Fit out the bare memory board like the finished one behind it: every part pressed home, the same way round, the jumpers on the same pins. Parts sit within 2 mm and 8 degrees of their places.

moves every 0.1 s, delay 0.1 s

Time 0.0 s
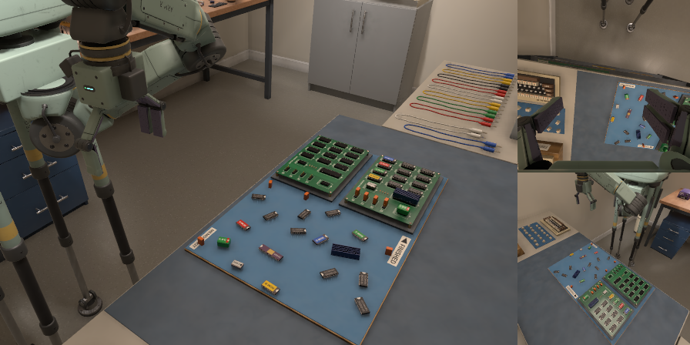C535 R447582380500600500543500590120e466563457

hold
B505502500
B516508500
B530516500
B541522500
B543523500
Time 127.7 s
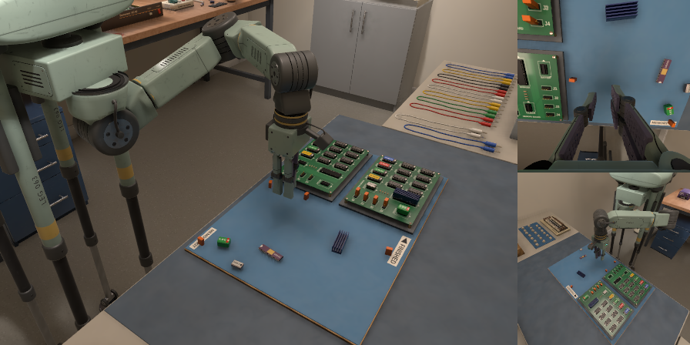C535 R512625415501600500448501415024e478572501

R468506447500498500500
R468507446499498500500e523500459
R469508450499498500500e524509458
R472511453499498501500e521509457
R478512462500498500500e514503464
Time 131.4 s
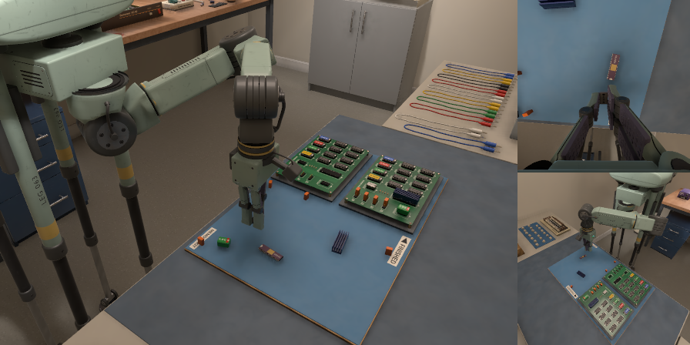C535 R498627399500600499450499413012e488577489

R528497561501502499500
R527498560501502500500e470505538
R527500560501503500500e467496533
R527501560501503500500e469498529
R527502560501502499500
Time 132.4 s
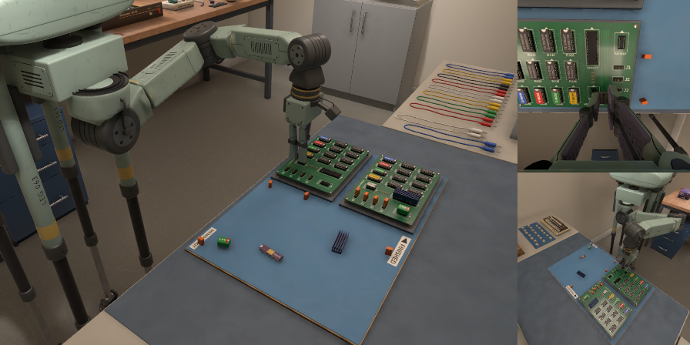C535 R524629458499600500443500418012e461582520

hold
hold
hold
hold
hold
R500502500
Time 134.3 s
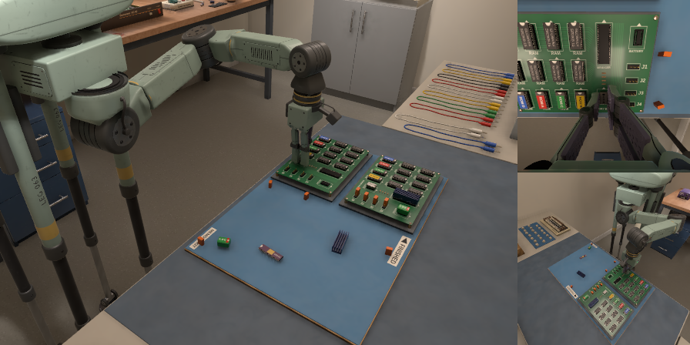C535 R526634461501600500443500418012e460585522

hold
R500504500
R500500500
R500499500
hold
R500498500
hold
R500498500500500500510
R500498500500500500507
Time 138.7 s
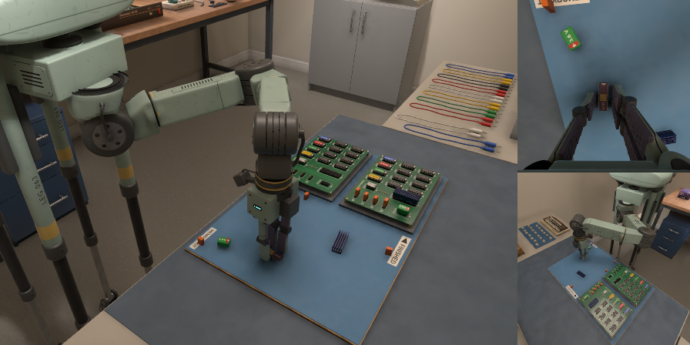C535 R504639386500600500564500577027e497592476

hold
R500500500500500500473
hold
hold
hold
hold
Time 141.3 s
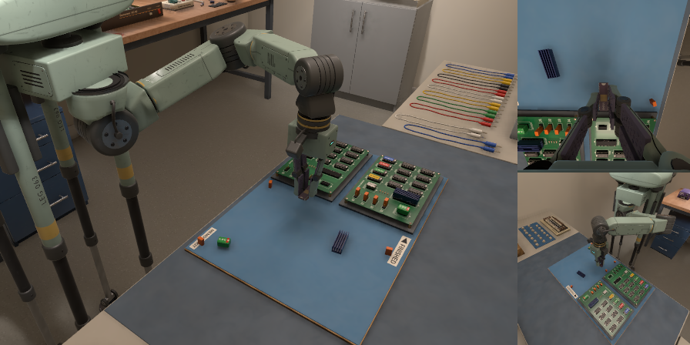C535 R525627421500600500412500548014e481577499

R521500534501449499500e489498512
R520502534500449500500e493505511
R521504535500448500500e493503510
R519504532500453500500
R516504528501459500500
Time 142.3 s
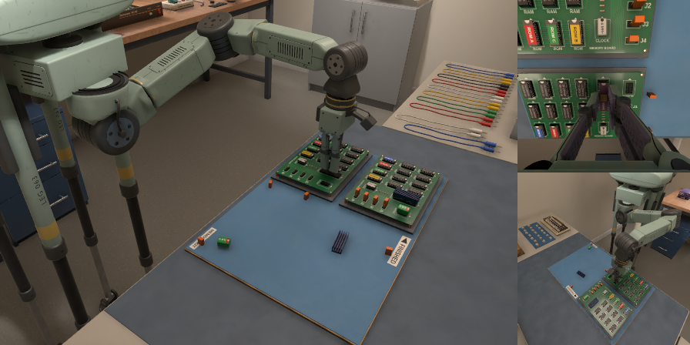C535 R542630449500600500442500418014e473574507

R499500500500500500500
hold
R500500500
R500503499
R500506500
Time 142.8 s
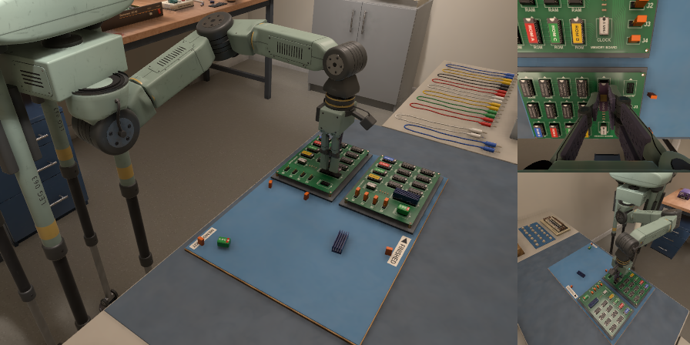C535 R542631449500600500443500418014e473574507

R500506500
R500505500
R500504499
R500504500
hold
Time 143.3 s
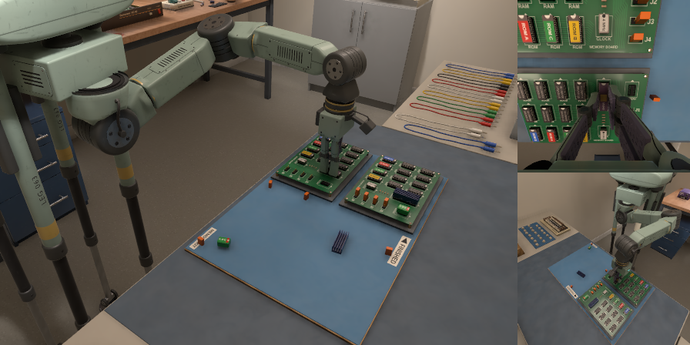C535 R542633449500600500443500418014e473575507

hold
R500505500
R500508500
R500510500
R500513500
hold
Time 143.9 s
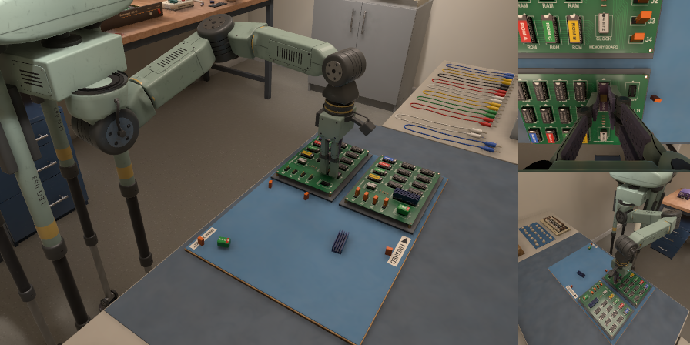C535 R542634449501600500442501418014e473575507

hold
R500506500
R500500500
R500499500
R500498500
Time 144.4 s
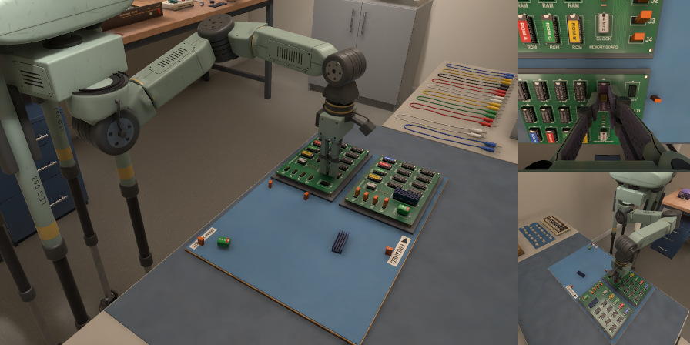C535 R542634449501600501443501418014e473575507

hold
hold
R500498500499500501510
R500498500499500501506
hold
R500501500500500500500
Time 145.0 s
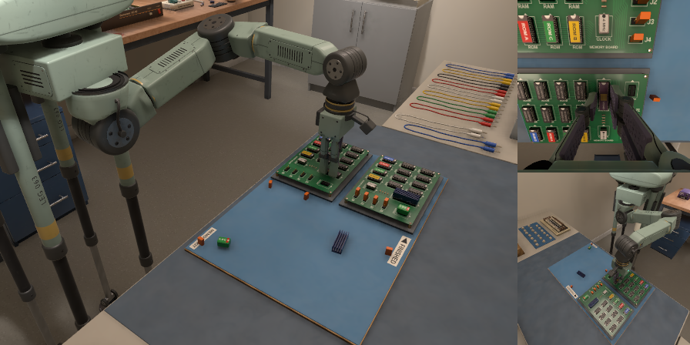C535 R542633449500600500442500418021e473575507

R500495500
R500485500
R500481494500505500510
R499485483500513500500
R498491468500523500500
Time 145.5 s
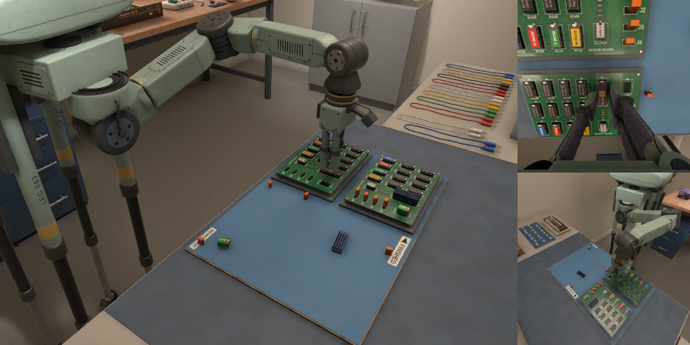C535 R542627447500600500438500421023e473573506

R498495456500531500500
R498499448500537500500
R497501444500541500500
R497503443500542500500
R497505441500543500500
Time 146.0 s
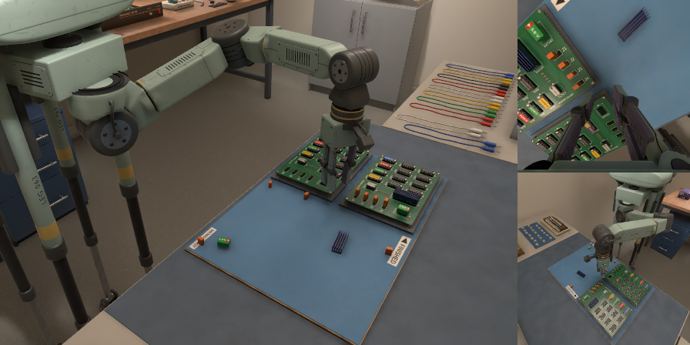C535 R541626423500600500404500472031e483575495

R497508444500541500500
R498510449500537500500
R498511458499530499500
R498511469499523499500
R499509483500513500500
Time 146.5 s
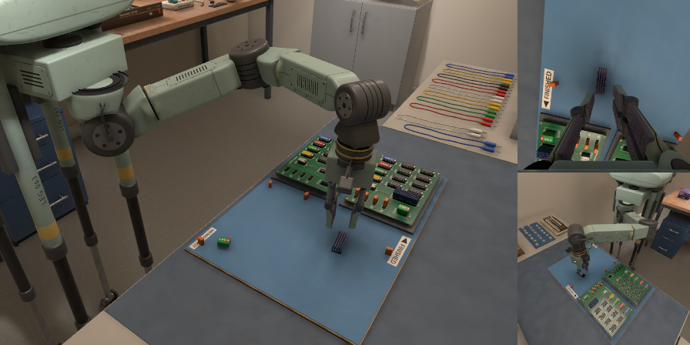C535 R539631397500600500407500536031e495580475

R500505493500506500500
hold
hold
hold
R500509499
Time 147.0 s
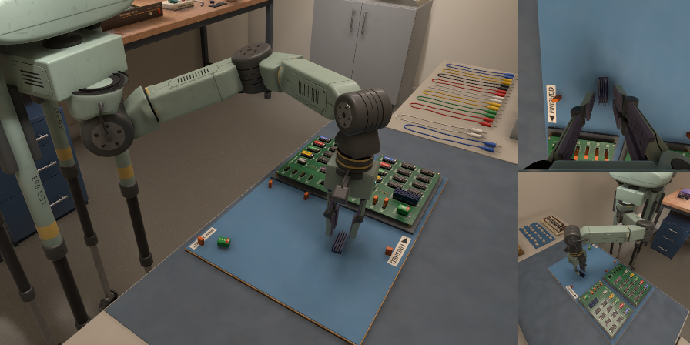C535 R539632394500600500410500544031e496582472

R500516499500499500500
R500516499
R500510500
hold
R500502500
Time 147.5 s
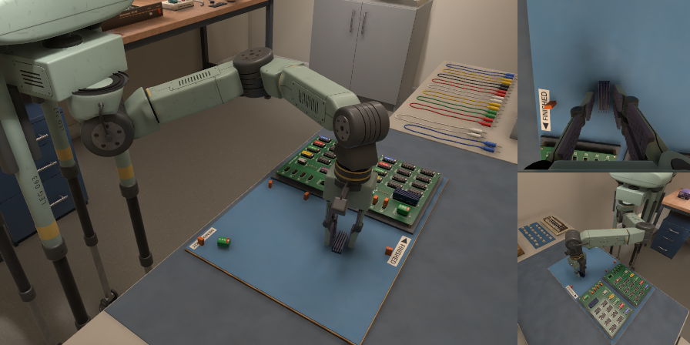C535 R539638393500600500410500543031e497585473

hold
hold
R500500500500500500469
hold
hold
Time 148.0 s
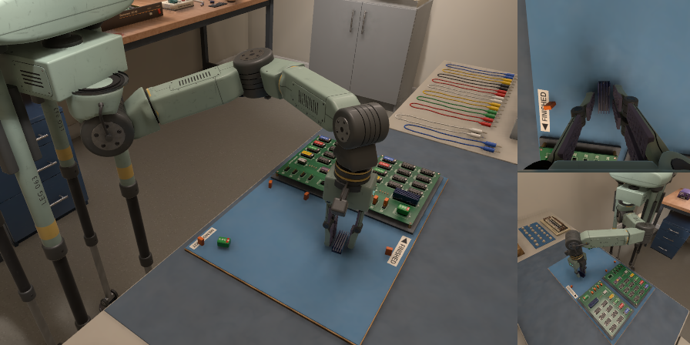C535 R539638393500600500410500543027e497585473

hold
hold
hold
hold
hold
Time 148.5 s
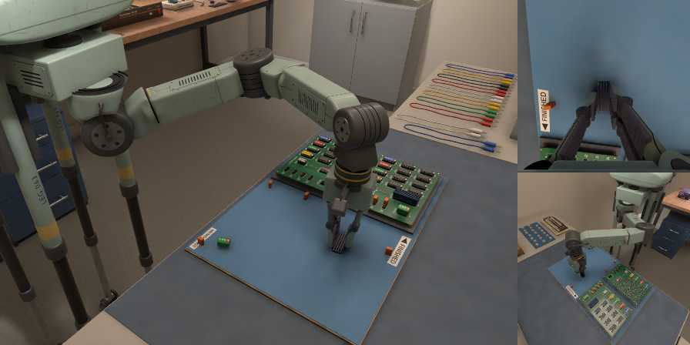C535 R539638393500600500410500543018e497585473

hold
hold
R500489500
R500479502500499500500
R500477512500492500500
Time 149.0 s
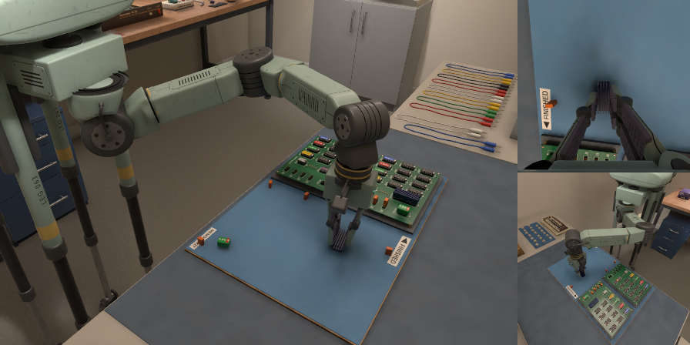C535 R539636393500600500410500543018e497584473

R501483525500482500500
R502488538500472500500
R503490548500465500500
R503492554500461500500
R503494557500459501500
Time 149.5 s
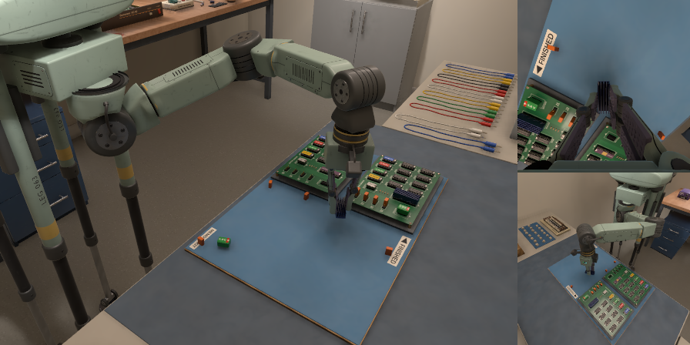C535 R540628411501600500400501499018e491578483

R503496557500459501500
R503498557500459500500
R503501553500461500500
R503503548500465500500
R502506536501474500500
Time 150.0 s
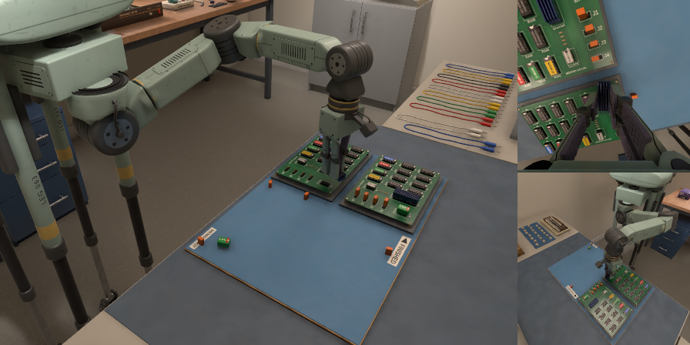C535 R542627440500600499426500433018e478574502

R501508524501483500500
R501506512501491500500
hold
hold
R500500500500500500500
hold
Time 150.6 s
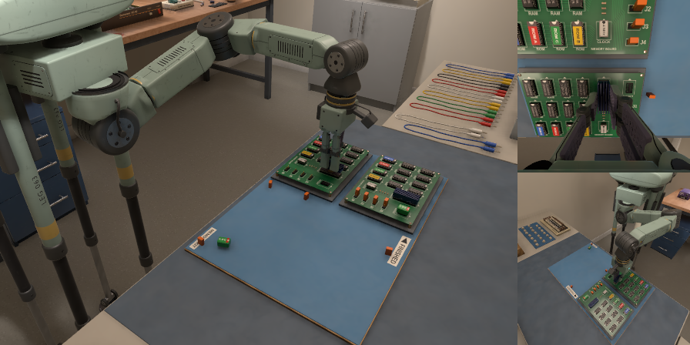C535 R542629449500600500442501418018e473574507

R500503500
R500505500
R500506500
R500505500
R500504500
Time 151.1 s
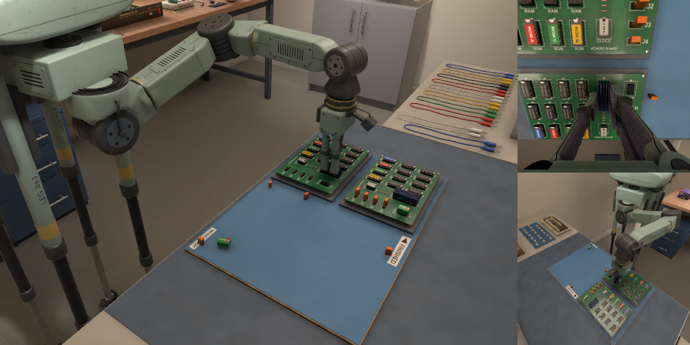C535 R542631449500600500442500418018e473575507

hold
R500501500
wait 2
R500504500
R500507500
R500509500
R500511500
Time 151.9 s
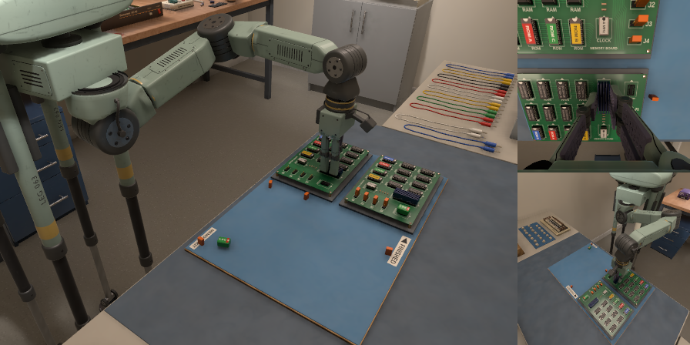C535 R542632449501600500442501418018e473575507

hold
hold
R500505500
R500500500
R500498500
hold
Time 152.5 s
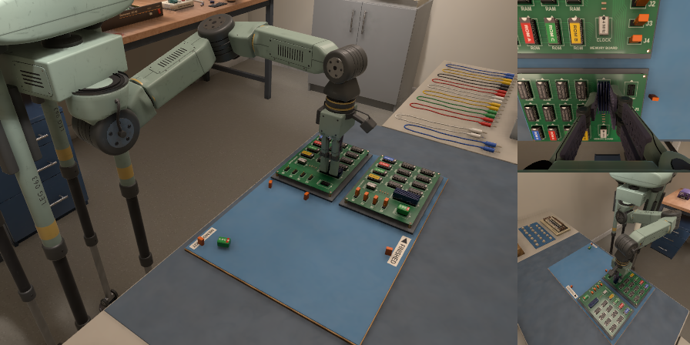C535 R542632449500600500442500418018e473575507

hold
R500498500500500500510
R500498500500500500507
hold
hold
R500495500
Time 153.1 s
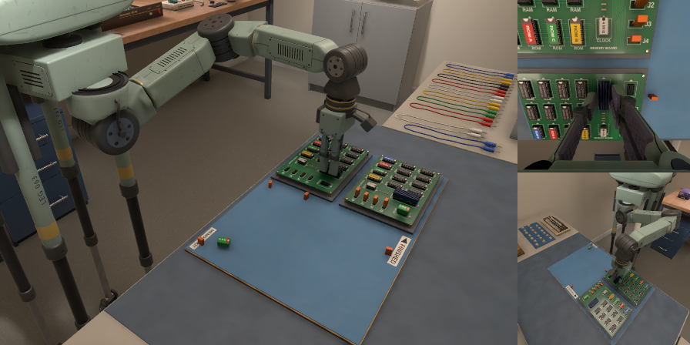C535 R542631449500600500442500418025e473575507

R500486500
R495481495500499500500e499495498
R486483487500498500500e500502501
R476489478500496500500e499501501
R467493470500494500500
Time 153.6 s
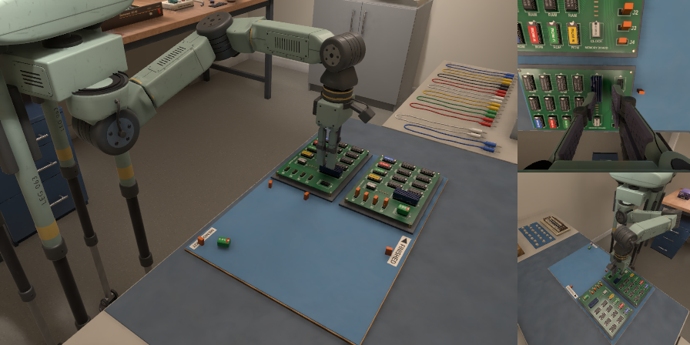C535 R539624445500600500444500417025e473574507

R460496463500492500500e499493497
R456499458500492501500e506503496
R457501459500492501500e508502493
R457502459499492501500e511503490
R455503458499492501500e515505486
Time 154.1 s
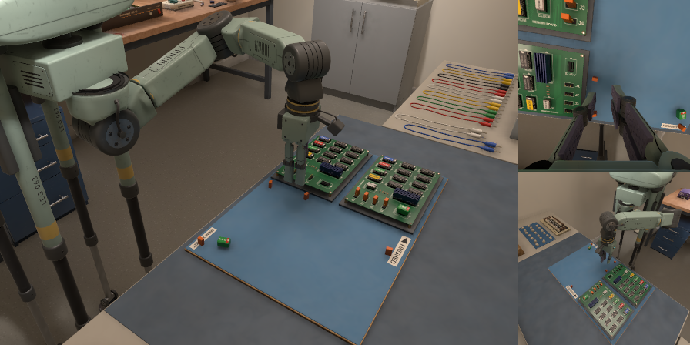C535 R517623426501600501456501410025e474573505

R456505458500492501500e516501482
R457506459500492500500e519504478
R456507458499491500500e521505473
R457509460499492501500e518499472
R461510463500493501500e519500469
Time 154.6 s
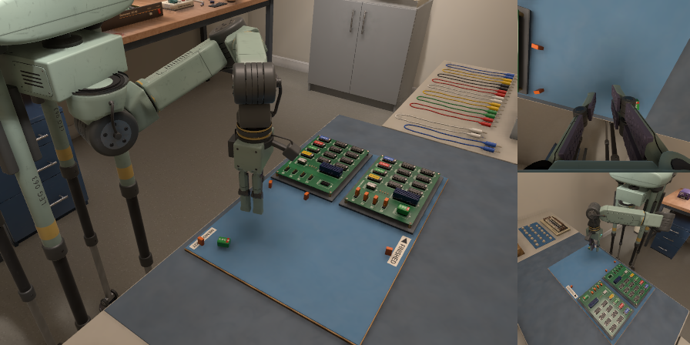C535 R494626404501600500470500404025e483574495

R467511470500494501500e520509471
R477512478499495501500e515510479
R486510487
R494505495
R499501499
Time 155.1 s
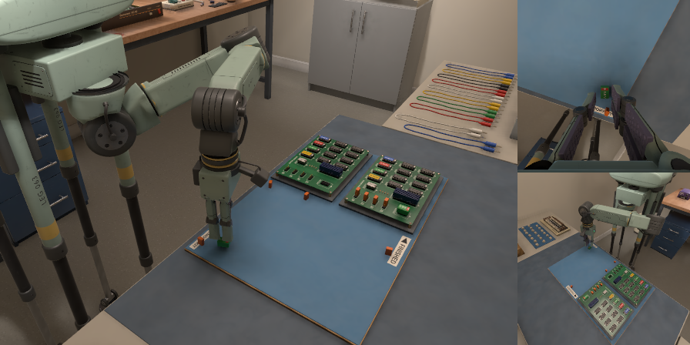C535 R481631392500600500478500402025e490575482

hold
hold
R501508499
R501517499
R500517500
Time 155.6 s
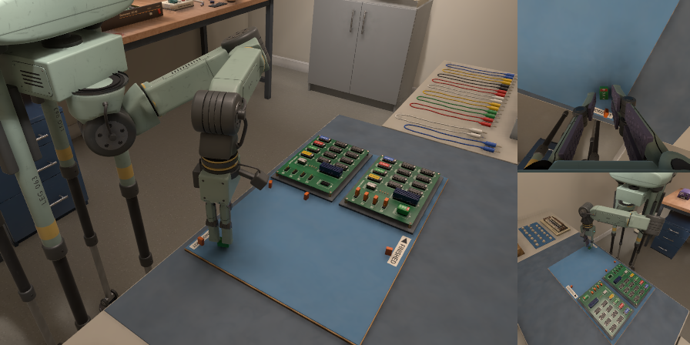C535 R481634392500600500478500402025e490576482

R500511500
hold
R500502500
hold
hold
R500500500500500500475
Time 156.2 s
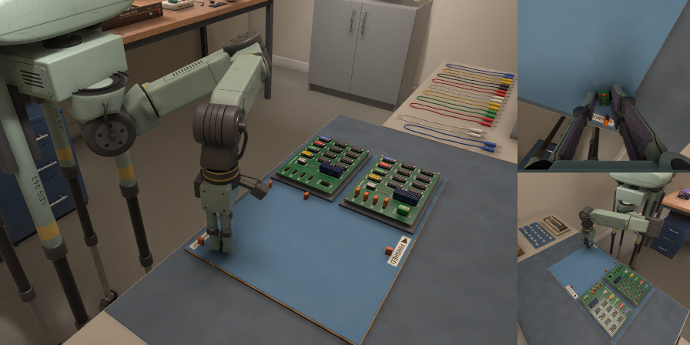C535 R481638392500600500478500402025e491578482

hold
hold
hold
hold
hold
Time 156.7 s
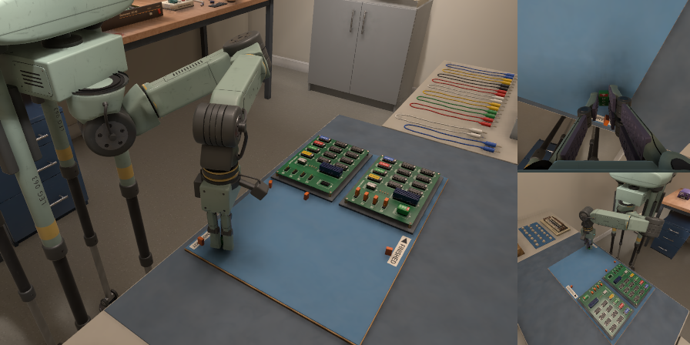C535 R481638392500600500478500402015e491578482

hold
hold
hold
hold
R500489500
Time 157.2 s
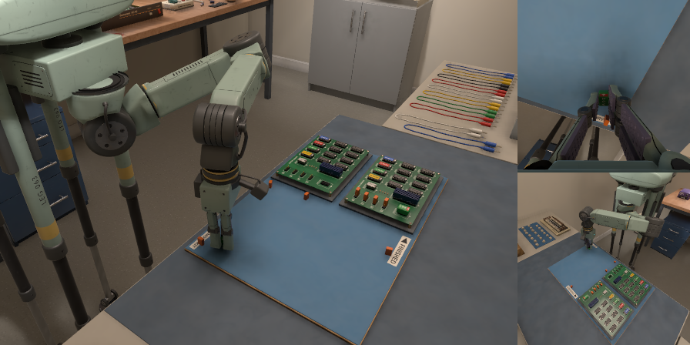C535 R481638392500600500478500402015e491578482

R502479501500501500500
R510478508500502500500
R520484517500504500500
R531488526500506500500
R540490533501508500500
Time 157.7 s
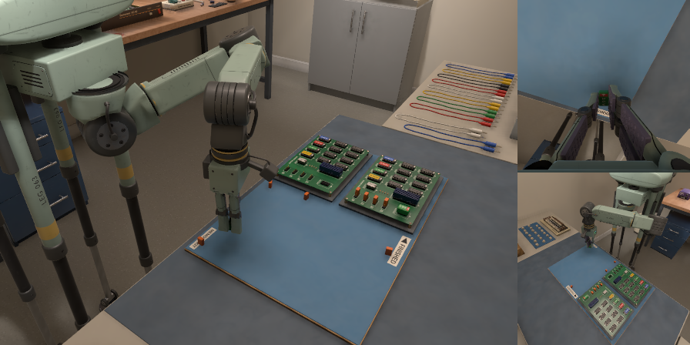C535 R487629397500600499474499404015e489576486

R545493537501509500500e490516527
R547495539500509499500e490517524
R548497540500509499500e487508523
R548498540501510499500e485495518
R549499540501510499500e488497514
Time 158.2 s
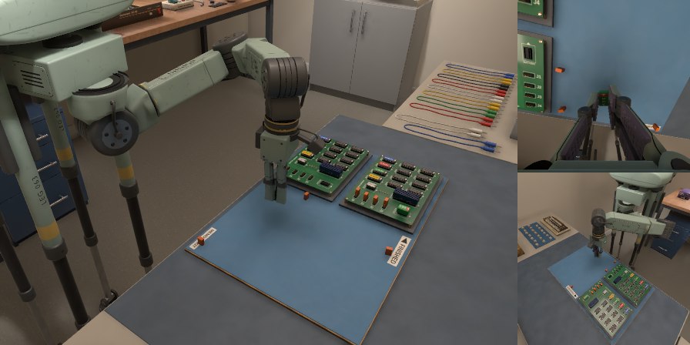C535 R511626416499600499459499409015e483583499

R548501539500509499500
R544504536500508499500
R539506532501508499500
R530508524501506499500
R521509516501504499500e499500501
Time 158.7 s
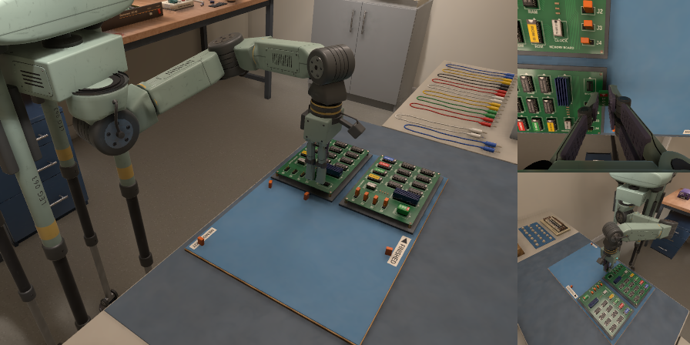C535 R534628435500600500445500417015e480585505

R511506508e498497501
R504502503500501500500e499497500
hold
R500500499500500500500
hold
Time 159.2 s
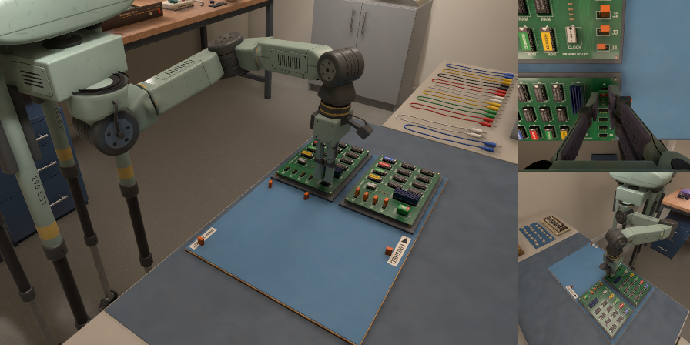C535 R538630438500600500442500418015e479585505

hold
hold
R499500499
hold
hold
hold
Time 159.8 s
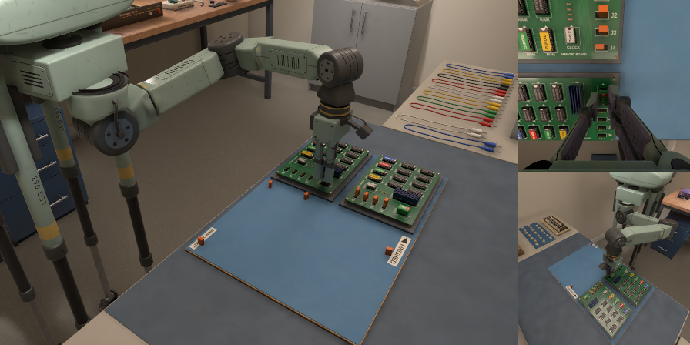C535 R537630438500600500443500418015e479585505

R501502500
R501505500
R500506500
R500506500
R500505500
R500504500
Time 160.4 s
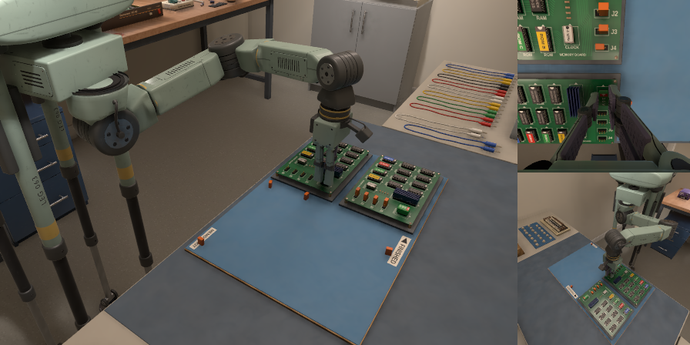C535 R537632438500600500443500418015e480586505

hold
hold
R500504500
R500507500
R500510500
R500512500
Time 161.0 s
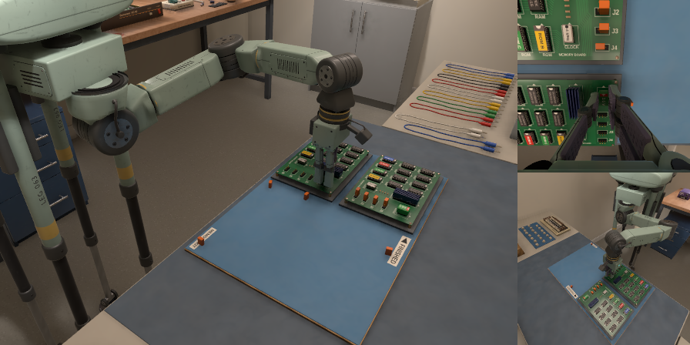C535 R537633438500600500443500418015e480586505

R500512500
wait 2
R500505499
R500500499
R500498500
hold
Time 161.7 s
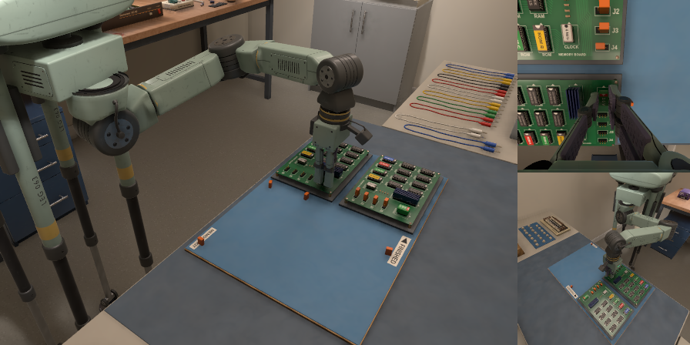C535 R537633438500600500442500418015e480586505

hold
R500498499500500500510
R500498499500500500507
hold
hold
R500495501
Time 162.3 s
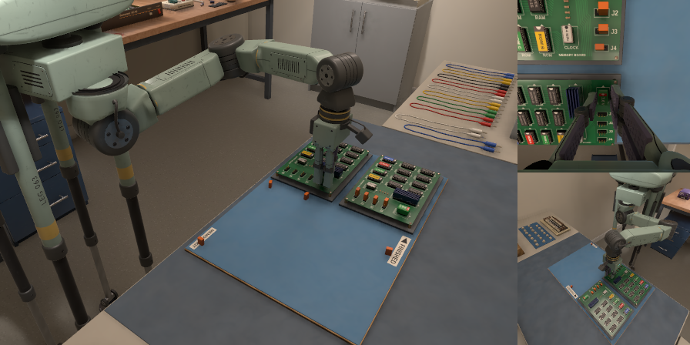C535 R537632437500600500442500418022e480586505

R500486501
R502481495500499500496
R507484483500497500500
R514491470500495500500
R520496460500493500500
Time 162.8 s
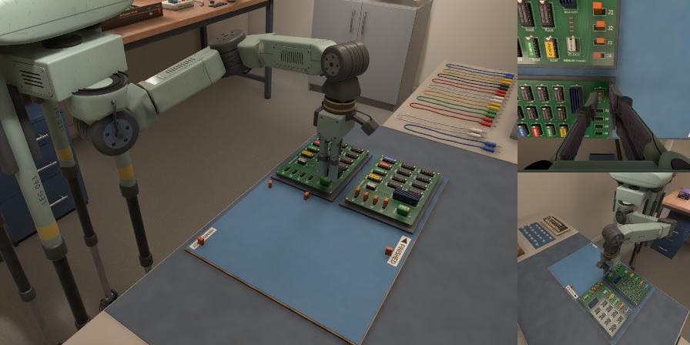C535 R539625433500600500445500417018e481583502

R523499452500492500500
R525501448500491499500
R525504447500491499500
R526506446500491499500
R524508449500491499500
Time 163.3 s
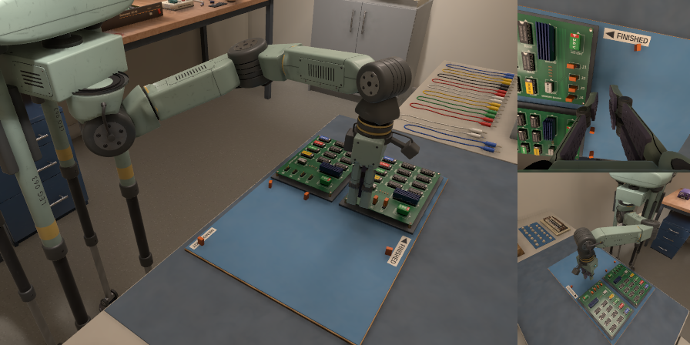C535 R552626408499600500458500409018e494581478

R522510453500492499500
R519512462500493499500
R514513472499495499500
R509510483499497499500
R504505494
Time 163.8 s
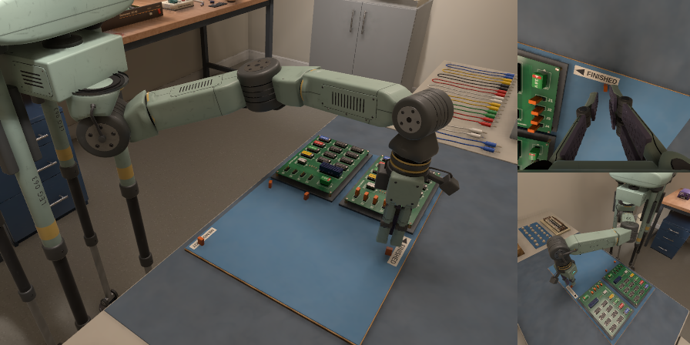C535 R561631387499600500469500405018e500584453

R501502499
hold
hold
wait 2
R500500501
hold
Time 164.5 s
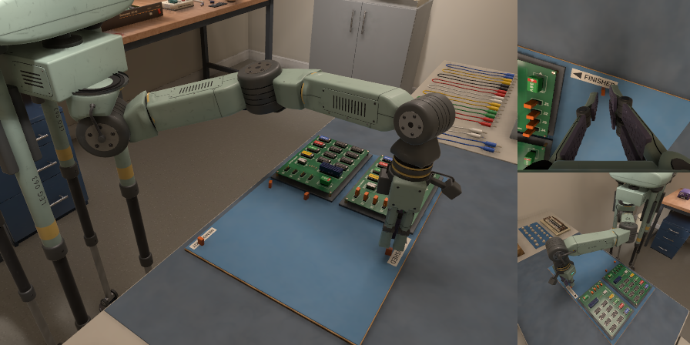C535 R561632387500600500470500405018e500585452

hold
hold
R501509500500504500500
R501517500500507500500
R501517500500506500500
R501510500
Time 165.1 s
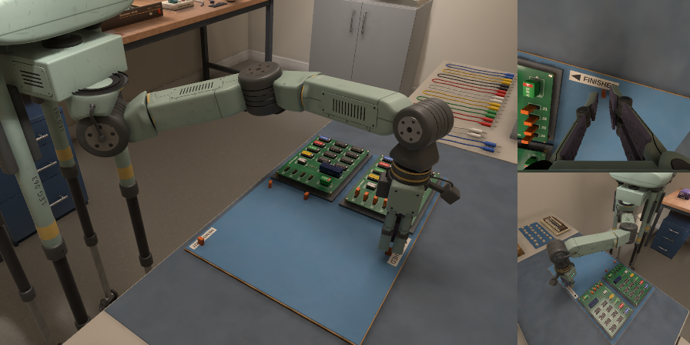C535 R562635387500600500465500406018e501587452

R500505501
hold
R500500500
hold
hold
hold
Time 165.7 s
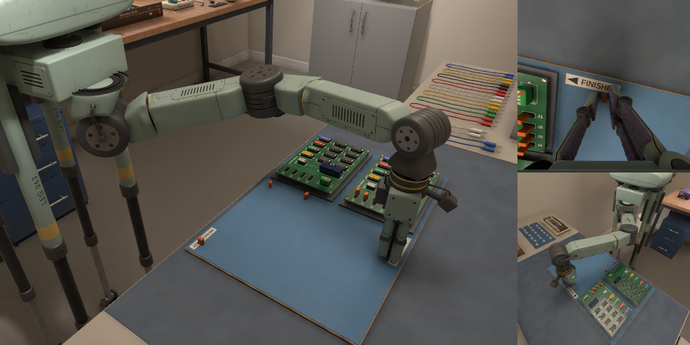C535 R562638387500600500463500407018e501588453

R500500500500500500482
hold
hold
hold
hold
hold
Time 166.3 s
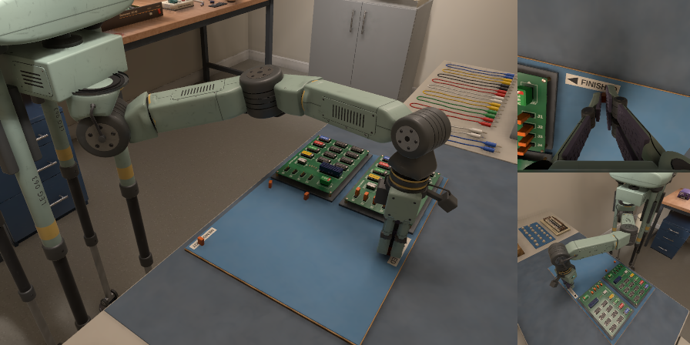C535 R562638387500600500463500407007e501588453

hold
hold
hold
hold
R500489500
